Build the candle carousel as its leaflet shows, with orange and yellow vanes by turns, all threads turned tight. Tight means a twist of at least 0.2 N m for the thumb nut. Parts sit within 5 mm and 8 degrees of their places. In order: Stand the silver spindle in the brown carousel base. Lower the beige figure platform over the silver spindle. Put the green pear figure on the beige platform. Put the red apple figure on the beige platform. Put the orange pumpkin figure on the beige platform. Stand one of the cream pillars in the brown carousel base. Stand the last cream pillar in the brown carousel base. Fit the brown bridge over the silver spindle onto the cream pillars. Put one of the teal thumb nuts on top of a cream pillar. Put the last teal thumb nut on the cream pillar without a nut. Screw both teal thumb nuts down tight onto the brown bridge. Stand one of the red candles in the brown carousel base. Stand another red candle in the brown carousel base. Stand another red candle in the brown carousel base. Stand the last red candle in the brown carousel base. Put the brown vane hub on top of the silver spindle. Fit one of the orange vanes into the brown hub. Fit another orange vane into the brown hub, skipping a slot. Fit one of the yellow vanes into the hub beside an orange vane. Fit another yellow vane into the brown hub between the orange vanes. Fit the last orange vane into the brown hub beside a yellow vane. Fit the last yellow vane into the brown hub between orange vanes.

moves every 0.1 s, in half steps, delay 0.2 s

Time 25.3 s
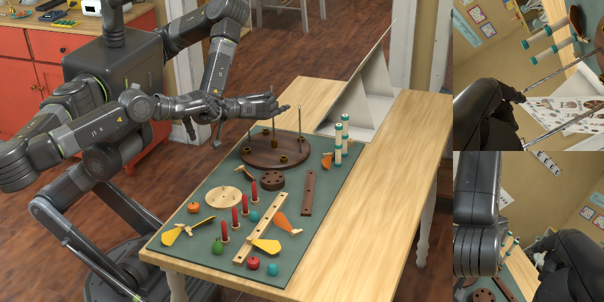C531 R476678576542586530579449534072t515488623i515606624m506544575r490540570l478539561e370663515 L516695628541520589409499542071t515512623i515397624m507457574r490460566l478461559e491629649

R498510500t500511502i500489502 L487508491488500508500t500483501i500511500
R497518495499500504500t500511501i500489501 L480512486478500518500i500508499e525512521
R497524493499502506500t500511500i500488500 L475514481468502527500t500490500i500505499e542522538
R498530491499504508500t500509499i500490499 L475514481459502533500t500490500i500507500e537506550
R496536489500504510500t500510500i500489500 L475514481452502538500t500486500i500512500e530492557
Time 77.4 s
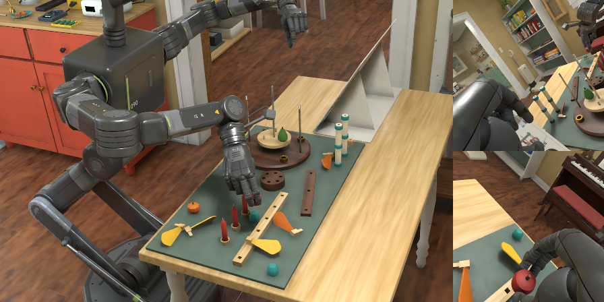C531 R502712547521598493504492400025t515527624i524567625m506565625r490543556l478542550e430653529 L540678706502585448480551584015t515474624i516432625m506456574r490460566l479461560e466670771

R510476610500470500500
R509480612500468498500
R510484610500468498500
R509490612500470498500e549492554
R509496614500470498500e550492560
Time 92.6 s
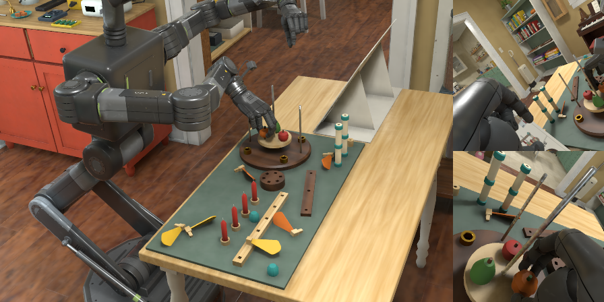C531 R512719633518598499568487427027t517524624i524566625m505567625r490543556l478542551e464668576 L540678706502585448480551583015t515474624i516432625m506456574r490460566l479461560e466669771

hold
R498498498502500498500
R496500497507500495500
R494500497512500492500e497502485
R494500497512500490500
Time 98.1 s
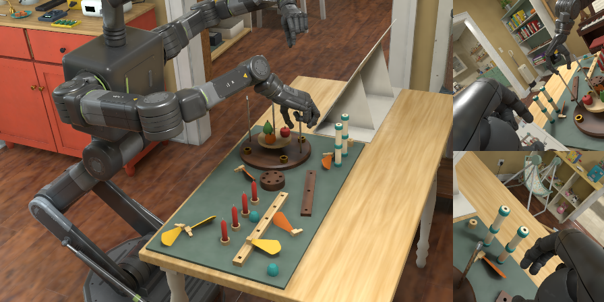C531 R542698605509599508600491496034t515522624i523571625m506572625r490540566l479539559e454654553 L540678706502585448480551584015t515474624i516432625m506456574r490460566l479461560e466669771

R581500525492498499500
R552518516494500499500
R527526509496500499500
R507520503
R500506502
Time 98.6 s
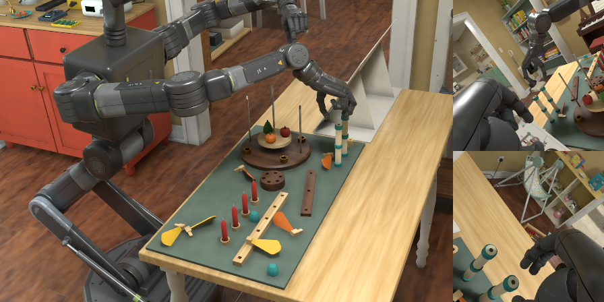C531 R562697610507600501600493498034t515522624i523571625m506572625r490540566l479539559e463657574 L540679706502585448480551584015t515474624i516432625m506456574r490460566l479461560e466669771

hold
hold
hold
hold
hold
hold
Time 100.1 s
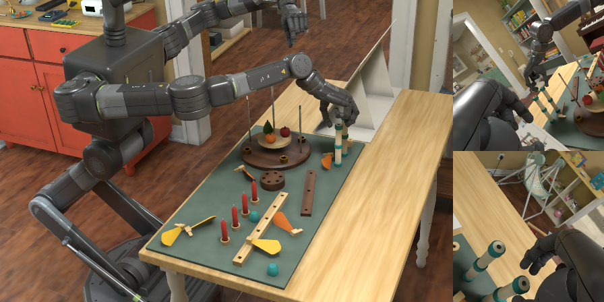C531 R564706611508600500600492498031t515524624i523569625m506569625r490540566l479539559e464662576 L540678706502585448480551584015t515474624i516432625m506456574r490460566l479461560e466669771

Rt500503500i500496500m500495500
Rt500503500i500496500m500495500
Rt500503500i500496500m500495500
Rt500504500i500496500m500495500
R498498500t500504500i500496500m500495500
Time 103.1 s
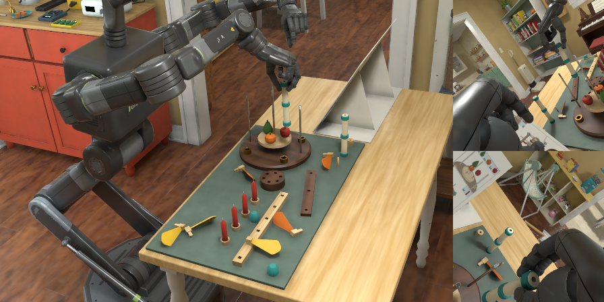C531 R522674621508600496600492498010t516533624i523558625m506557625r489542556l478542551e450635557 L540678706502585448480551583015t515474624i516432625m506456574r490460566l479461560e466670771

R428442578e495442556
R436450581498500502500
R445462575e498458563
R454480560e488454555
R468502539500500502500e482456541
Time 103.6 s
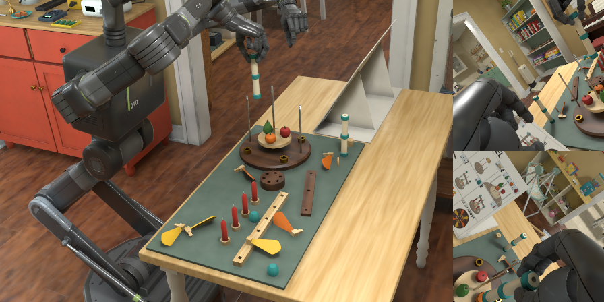C531 R504660641507600493600493498010t516533624i523558625m506557625r489542556l478542551e448621570 L540678707502585448480551583015t515474624i516432625m506456574r490460566l479461560e466670771

R482514519e485468528
R493514507e493486515
hold
hold
hold
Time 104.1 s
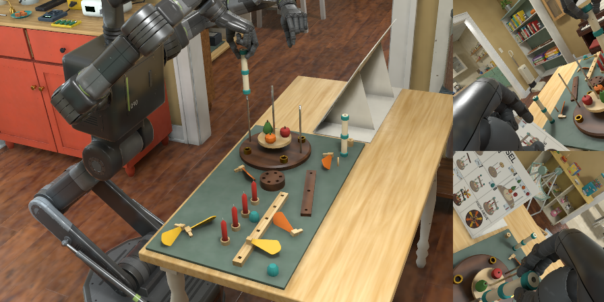C531 R500662647506600493600494498010t516533624i523558625m506557625r489542556l478542551e445615575 L540678706502585448481551584015t515474624i516432625m506456574r490460566l479461560e466670771

hold
Rt499514496r500501500
hold
R499498496
hold
hold
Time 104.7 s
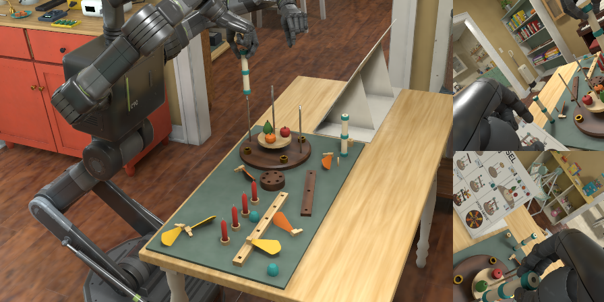C531 R500662647506600493600494498010t515532624i523557625m506557625r490543556l478542551e445615575 L540678706502585448480551583015t515474624i516432625m506456574r490460566l479461560e466670771

hold
R498500498502500500500
R498504498504500503500
R499508496506500503500
R499510496506500501500
R498512498
R498512500
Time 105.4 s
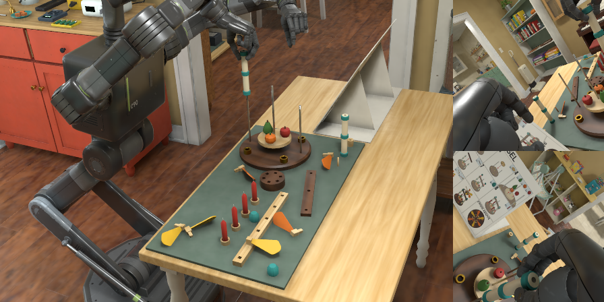C531 R500664646504600496600496498010t515532624i523557625m506557625r490543556l478542551e445616573 L540678706502585448480551583015t515474624i516432625m506456574r490460566l479461560e466670771

hold
hold
hold
R498518498
R498540498
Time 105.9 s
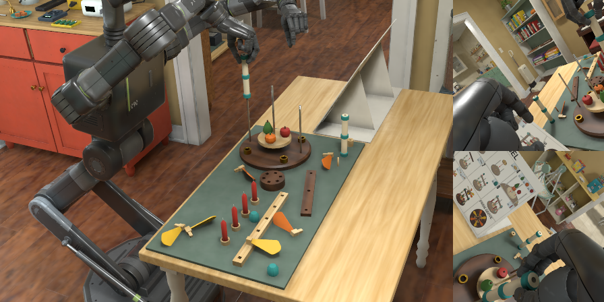C531 R500666647504600497600495498010t515532624i523557625m506557625r490543556l478542551e446617573 L540678706502585448480551583015t515474624i516432625m506456574r490460566l479461560e466670771

R498556498
R498564498
R498568498e516520503
R496570497e524536501
R496568499e533552500
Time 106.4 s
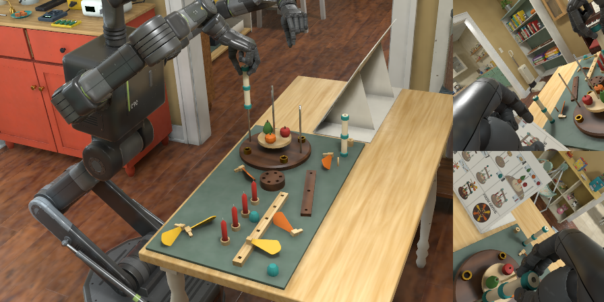C531 R500677646504600497600496498010t515532624i523557625m506557625r490543556l478542551e449621572 L540678706502585448480551583015t515474624i516432625m506456574r490460566l479461560e466670771

R498570498e536566495
R498568498e536576495
R498566498e536584495
R498554498e527578497
R496542497t498514495m500491496e520566502
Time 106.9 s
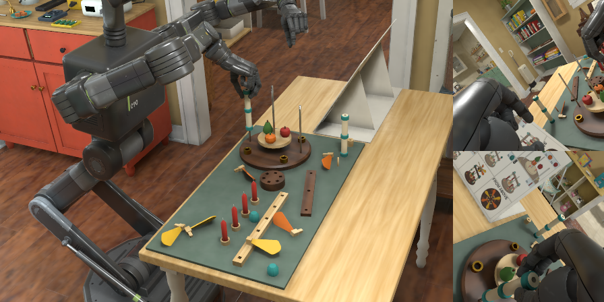C531 R500696646504600497600496498010t515533624i523558625m506557625r490543556l478542551e456636571 L540678706502585448480551583015t515474624i516432625m506456574r490460566l479461560e466670771

R496520499e510534502
hold
R498500498
hold
Rt499510497i499496499m500493497
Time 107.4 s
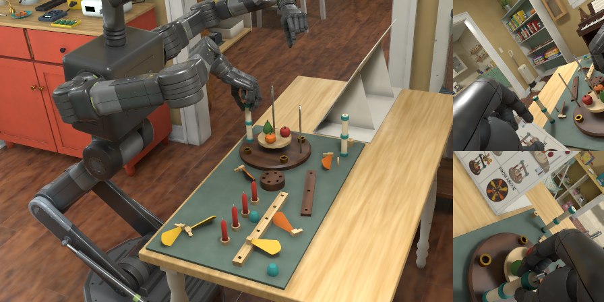C531 R500705646505600497600495498011t515532624i524558625m506558625r490543556l478542551e460649570 L540678706502585448480551583015t515474624i516432625m506456574r490460566l479461560e466670771

Rt500504499i500499500m500498499
Rt500499500i500501500m500501500
Rt500499500i500501500m500501500
Rt500499500i500502500m500502500
Rt500498500i500502500m500502500
Rt500495500i500506500m500508500r500499501l500499501
Ri500506500r500500503l500500503
R498494500t500498500r500499504l500499504
R496478499i500502500l501497504
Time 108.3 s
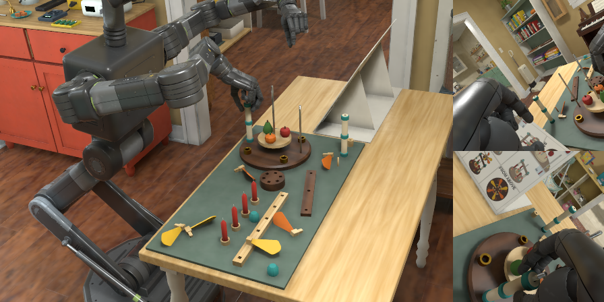C531 R500705646504600497600496498023t515527624i524564625m506565625r490542557l478541552e460649569 L540678706502585448480551583015t515474624i516432625m506456574r490460566l479461560e466670771

R496458499t500499500i500503500m500502500r500497504l501498505
R498442500t500496500i500505500m500505500r500498504
R500432502502502500500e491462504
R516428503504502499500r500500502l500500502e484444509
R536432501507504497500r500500502e485448513
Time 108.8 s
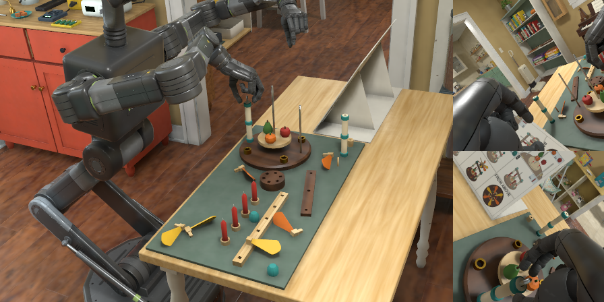C531 R500694647504600497600496497032t515523624i524570625m506571625r490540564l478539559e459643569 L540678706502585448480551583015t515474624i516432625m506456574r490460566l479461560e466670771

R567452501511506496500
R593476501515508495500l501500500
R611498497517510495500
R614514489520512494500
R610520476520512492500e518542514
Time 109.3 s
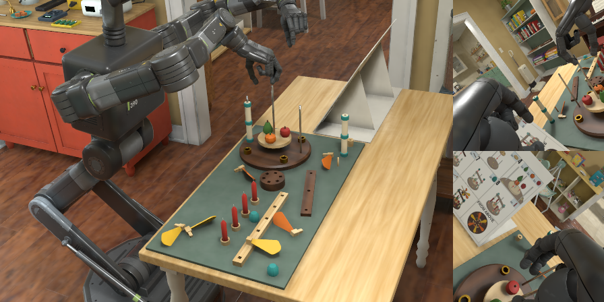C531 R520684648507599507599493491034t515522624i524571625m506572625r490540566l479539560e459641573 L540678706502585448480551583015t515474624i516432625m506456574r490460566l479461560e466669771

R605520461520512492500e513538507
R602518444522512492500
R594520432522512494500
R587524419521512496500
R582526414519512495500
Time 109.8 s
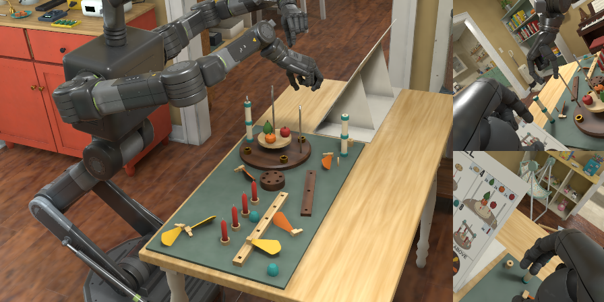C531 R549689637514596525597492479034t515522624i524571625m506572625r490540566l479539560e462652573 L540678706502585448480551584015t515474624i516432625m506456574r490460566l479461560e466669771

R572530420515510495500e507538503
R566538433513508496500e505534515
R546538462509504496500
R525534486505502497500
R509522498
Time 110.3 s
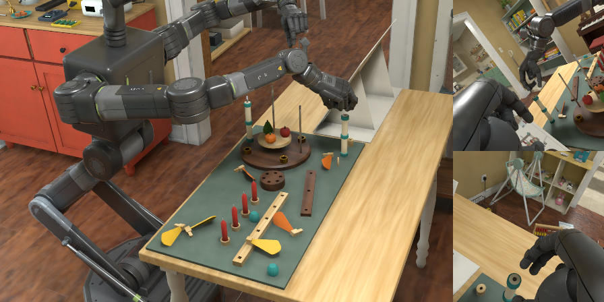C531 R568698620518591536595493470034t515522624i524571625m506572625r490540566l479539560e464662574 L540678706502585448480551584015t515474624i516432625m506456574r490460566l479461560e466670771

R500506498
hold
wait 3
R496498501
hold
hold
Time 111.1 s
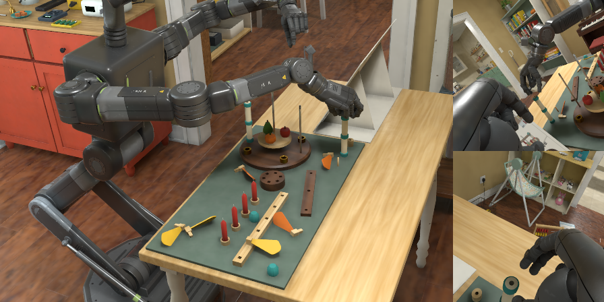C531 R569701620519591537595493470034t515522624i524571625m506572625r490540566l479539560e464665576 L540678706502585448480551583015t515474624i516432625m506456574r490460566l479461560e466670771

hold
R500514508
R503530515t500503500i500498500m500497500
R505538517t500505500i500496500m500495500
R506534513i500496500
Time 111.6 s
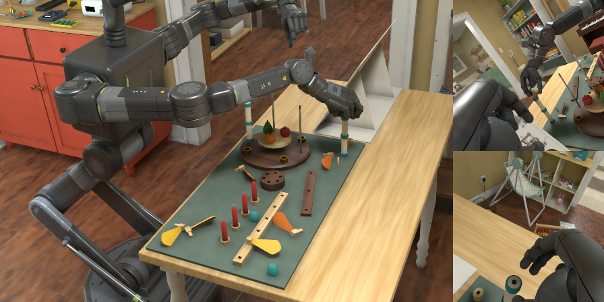C531 R570705621519591537595493470033t515523624i524571625m506571625r490540566l479539560e465666578 L540678706502585448480551584015t515474624i516432625m506456574r490460566l479461560e466670771

R502522509t500504500i500496500m500495500
R498506502500502500500t500504500i500496500m500495500
Rt500504500i500495500m500495500
Rt500504500i500495500m500495500
Rt500504500i500495500m500495500
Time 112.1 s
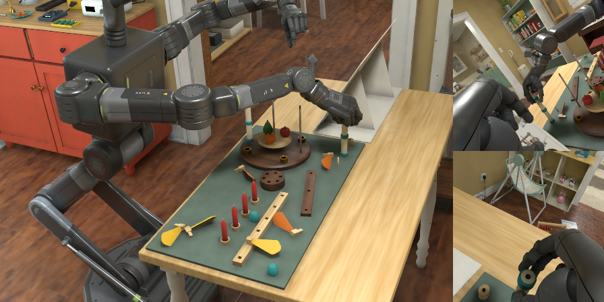C531 R571710623519591537595493469020t515529624i524565625m506563625r490540566l479539560e465669581 L540678706502585448480551584015t515474624i516432625m506456574r490460566l479461560e466670771

Rt500504500i500495500m500495500
Rt500501500i500499500m500499500
Rt501507498i499498499m500498499l500500499
Rt501513496i499496498m500496497r500500497l500500497
R498494500t501515495i499494498m500494497l501500497
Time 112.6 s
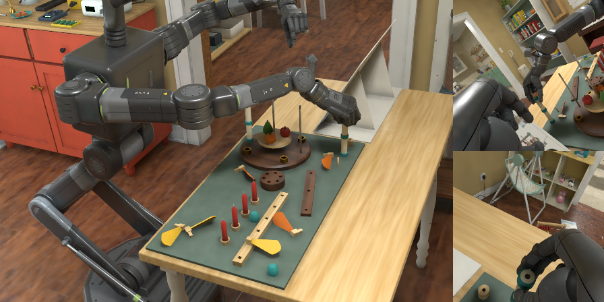C531 R571710623519591537595493469014t515531625i524560626m506559626r490540566l479539560e465669581 L540678706502585448480551583015t515474624i516432625m506456574r490460566l479461560e466670771

R498474500i499493498r500500497
R496454499t501514496m500493497r500500497l501501497
R496446499i499492498
R496450499r500500497l500500498
R496468499i499493498r500501497l500500498
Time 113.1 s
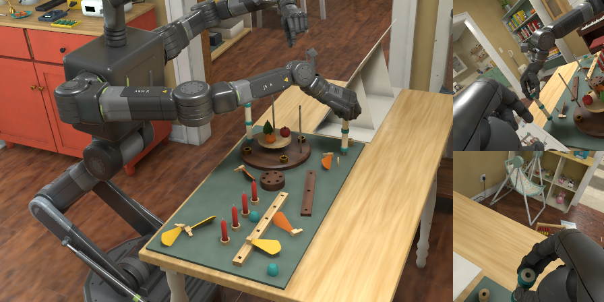C531 R571703623519591537595493469011t515533624i524559625m507559625r490540561l479540555e466666581 L540678706502585448480551583015t515474624i516432625m506456574r490460566l479461560e466670771

hold
hold
Ri499496498m499492497r500501498l500501498
R496494499
R494476501
R490452500498498502500r500502499l500501499
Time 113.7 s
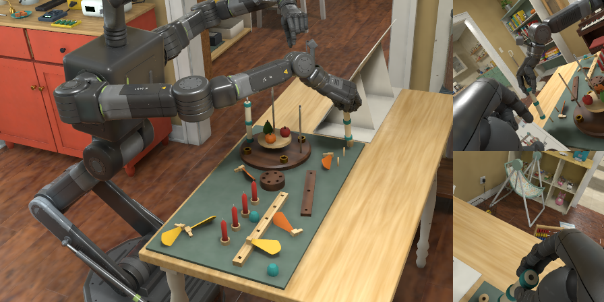C531 R571699623519591536595493469010t516534624i524558625m507559625r490541558l479540552e466664581 L540678706502585448480551583015t515474624i516432625m506456574r490460566l479461560e466670771

R478424500495498503500e496450501
R461404501491498504500
R441396501488500508500
R424398502486498510500e478420477
R412408502486498510500e471416472 Le502500500
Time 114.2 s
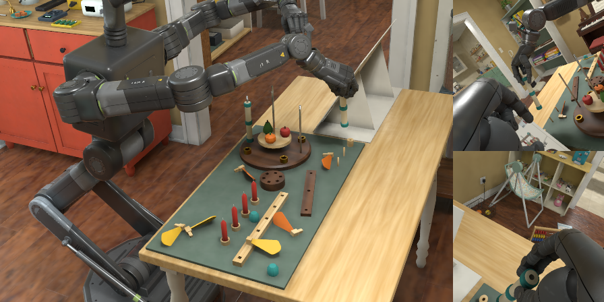C531 R567685624517593533595494470010t516534624i524558625m506559625r490543556l478542551e464655580 L540678706502585448480552583015t515474624i516432625m506456574r490460566l479461560e466670771

R408416501488498510500e467426471
R412436502490498508500t499513496r499500500e470442474
R426458502493498507500e477462479
R449486501495500505500
R470508498
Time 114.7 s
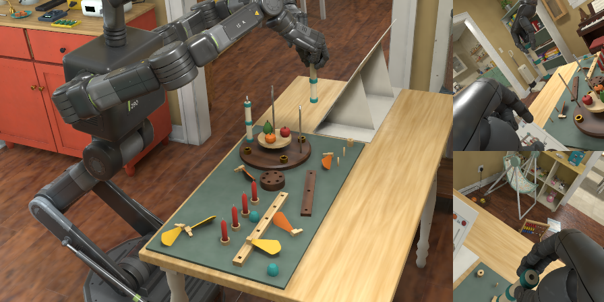C531 R543661624509597522596498472010t516534624i524558625m506559625r490543556l478542551e455634569 L540678706502585448480552583015t515474624i516432625m506456574r490460566l479461560e466670771

R486512499
hold
R496498499
hold
hold
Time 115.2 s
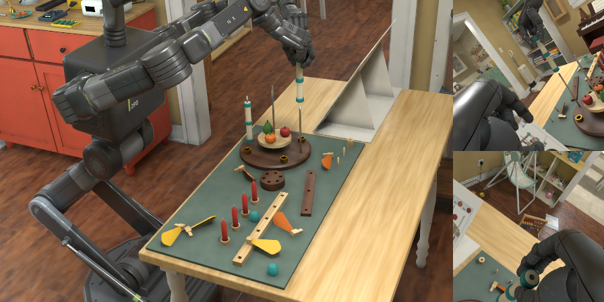C531 R538662624507598521596499472010t516534624i524558625m506559625r490543556l478542551e454634567 L540678706502585448480551583015t515474624i516432625m506456574r490460566l479461560e466670771

R498502498498500502500
R498508498496500501500
R498510500
R496510499498500500500
R496510499
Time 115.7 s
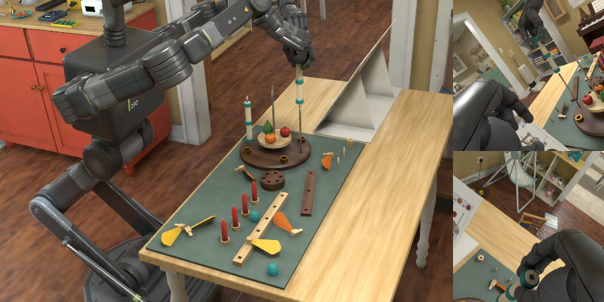C531 R538664624506598519596499472010t516534624i524558625m506559625r490543556l478542551e454634567 L540678706502585448480551583015t515474624i516432625m506456574r490460566l479461560e466670771

R496510499
R496506499
hold
Rt498513495i499496499
hold
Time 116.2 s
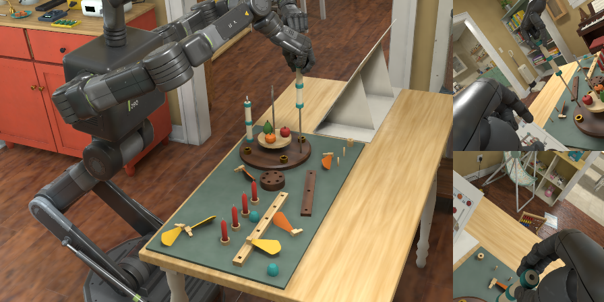C531 R538666624506598518596499472010t516534624i524558625m506559625r490543556l478542551e455635567 L540678706502585448480551583015t515474624i516432625m506456574r490460566l479461560e466670771

R496500499
R498516500
R498536498
R498554498
R496564499e506524491
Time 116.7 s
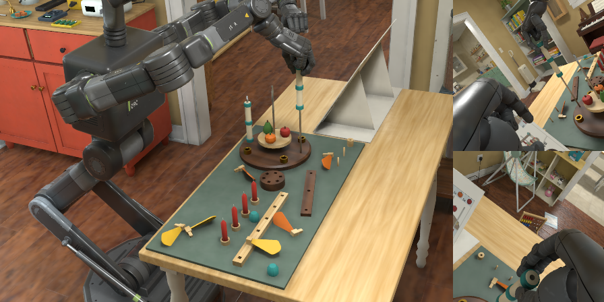C531 R538670624506598518596499472010t514534624i524558625m506560625r490543556l478542551e455637566 L540678706502585448480551583015t515474624i516432625m506456574r490460566l479461560e466670771

R496568499
R496568497
R498568498
R498568500
R496568499e507530497
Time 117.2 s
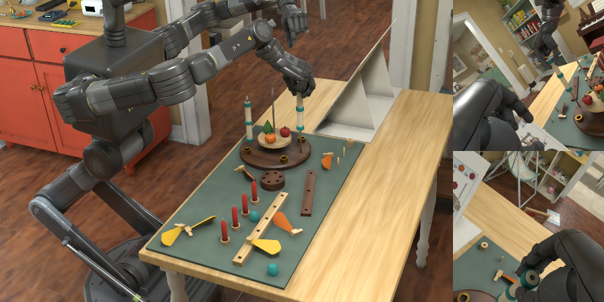C531 R538689624506598518596499472010t514534624i524558625m506560625r490543556l478542551e457645563 L540678706502585448480551583015t515474624i516432625m506456574r490460566l479461560e466670771

R496568497e506526499
R496554497
R496540497
R498520498
Rt500513496m500491496
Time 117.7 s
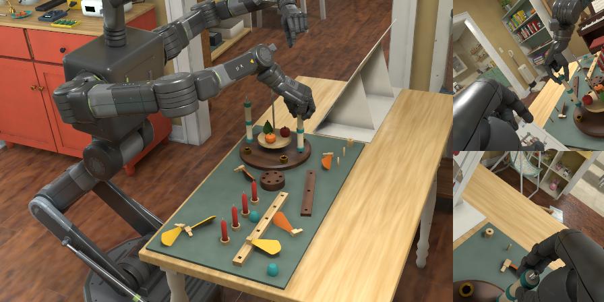C531 R538704624506598518596499472010t514534624i524558625m506560625r490543556l478542551e458651562 L540678706502585448480551583015t515474624i516432625m506456574r490460566l479461560e466670771

hold
hold
Rt500510497i499498499m499493497
Rt500503499i500499500m500498499
Rt500499500i500501500m500501500
Ri500501500m500502500
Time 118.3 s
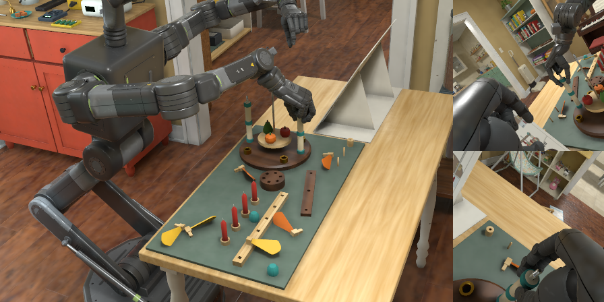C531 R538705624507598518596499472011t515533624i524558625m506559625r490543556l478542551e458653562 L540678706502585448480551583015t515474624i516432625m506456574r490460566l479461560e466670771

Rt499499500i500502500m500502500
Rt500498500i500503500m500502500
Rt500495500i500506500m500506500r500499501l500499501
R496494499t500495500i500506500m500505500r500499502
R494478497t500497500r500498506l501498505
R495460493t500498500i500503500m500502500r500499504l501499504
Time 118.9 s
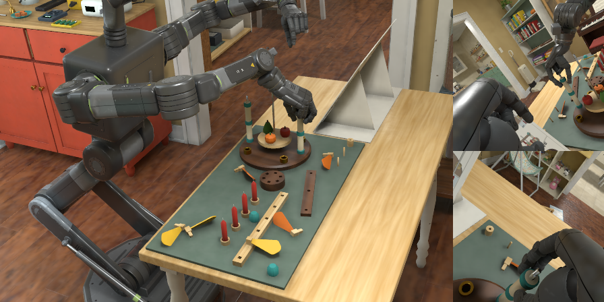C531 R538705624506598518596499472023t515527624i524565625m506566625r490542557l478541551e458653562 L540678706502585448480551584015t515474624i516432625m506456574r490460566l479461560e466670771

R494448487t500493500i500507500m500507500r501498504l501498504
R494448480498500500500t500492500i500509500m500508500r501498503l501499504
R494466466r500499503
R497494451496498499500m500503500l500501503
R499524429494496501500r500501501e482510464
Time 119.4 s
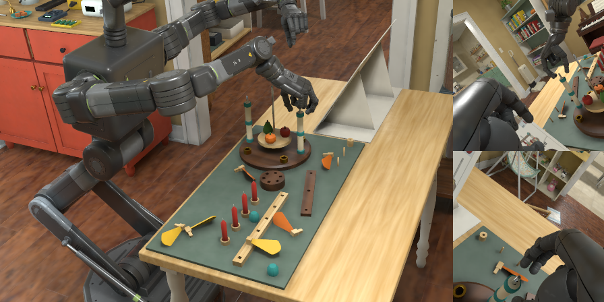C531 R537695619507598517596498472040t515520624i524575625m507574625r491539564l479538558e456648559 L540678706502585448480552583015t515474624i516432625m506456574r490460566l479461560e466670771

R500546414492496500500r500501501e481518460
R501562409489496502500r500501501e478526457
R501570409487494502500r500500501
R501574409485494501500
R502578413485494501500r500500501
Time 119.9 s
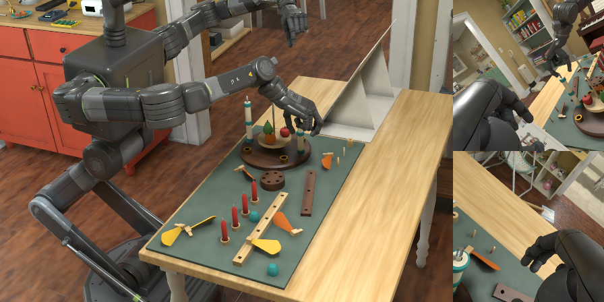C531 R538706600505599510597498476042t515519624i524576625m507575625r490540565l479539560e451652550 L540678706502585448480551584015t515474624i516432625m506456574r490460566l479461560e466670771

R502578423489494502500
R500574437492496500500e489532484
R500560457494498499500
R500540480
R497522493498500500500
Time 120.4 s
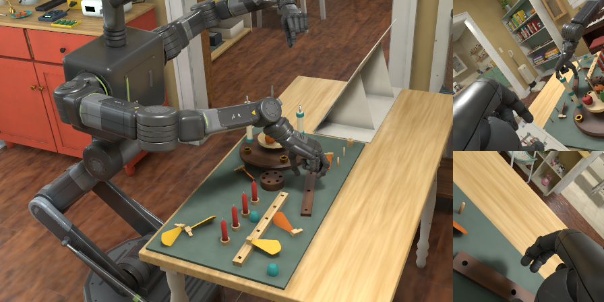C531 R539727579503600500598497481042t515518624i524576625m507575625r490540566l479539560e447662542 L540678706502585448480551584015t515474624i516432625m506456574r490460566l479461560e466670771

hold
R498498500
hold
R498500500
R498510500
R498522500t500502500i500498500m500497500
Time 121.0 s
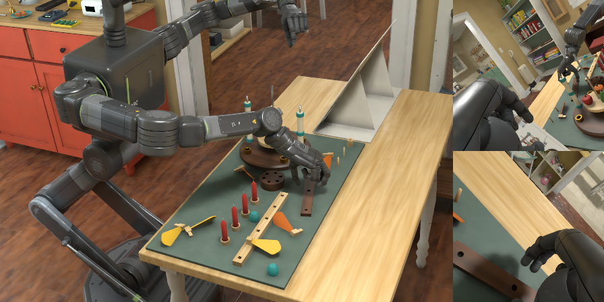C531 R539731578504600499598496481042t515518624i524576625m507575625r490540566l479539560e447665542 L540678706502585448480551583015t515474624i516432625m506456574r490460566l479461560e466670771

R498528500t500504500i500496500m500495500
R498524500t500504500i500496500m500495500
R498514500t500504500i500496500m500495500
Rt500503500i500496500m500495500
Rt500504500i500496500m500495500
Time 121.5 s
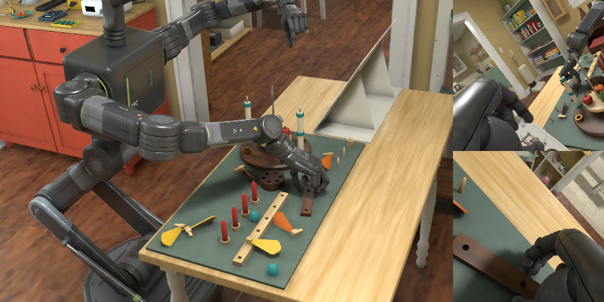C531 R539737578503600499598496481033t515522624i524571625m506570625r490540566l479539560e447669542 L540678706502585448480551584015t515474624i516432625m506456574r490460566l479461560e466670771

Rt500504500i500496500m500495500
Rt500504500i500496500m500495500
Rt500502500i500496500m500500499
Rt501500500i500496500m500501499
Rt500503499i499500500m500498499
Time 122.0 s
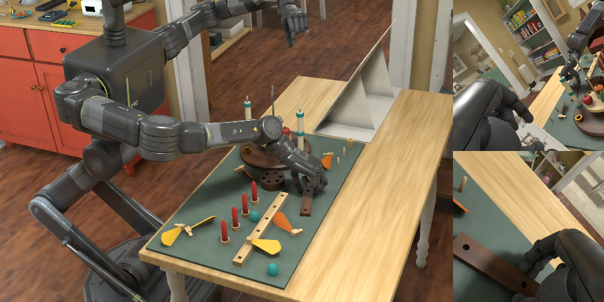C531 R539737578503600499598496481026t515524625i524566625m507565626r490540566l479539560e447669542 L540678706502585448480551583015t515474624i516432625m506456574r490460566l479461560e466670771

Rt501510498i499497499m500494499r500500499l500500499
R498496500t501518496i499494498m499491498r500500497l500500497
R498480500t502522494i499491497m499490496l501500497
R498462500m499490496r500500497
R498454498i499491497m500489495r500500497l501501498e496472497
R496460497m500489496r500500497l500500498e500474500
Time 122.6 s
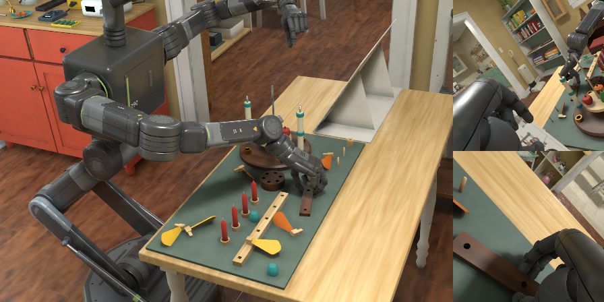C531 R539735578504600499598496481023t515526624i524564625m506564625r490540563l479539557e447667542 L540678706502585448480551584015t515474624i516432625m506456574r490460566l479461560e466670771

R498474500t501520494r500500497l500500498
Rr500500497l500500498
hold
Rr500501498l500501498
R496494499
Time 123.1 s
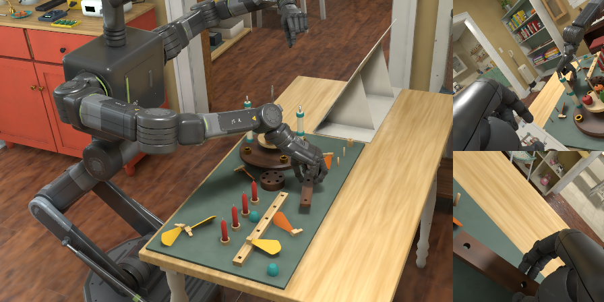C531 R539728578504600499598496481023t515526624i524564625m507564625r490540559l479540554e447664542 L540678706502585448480551583015t515474624i516432625m506456574r490460566l479461560e466670771

R496478501500496500500
R498458502500492500500r499501499l500501498
R495434507500484500500
R491418517500476500500e489458494
R489406528500468500500r500501499
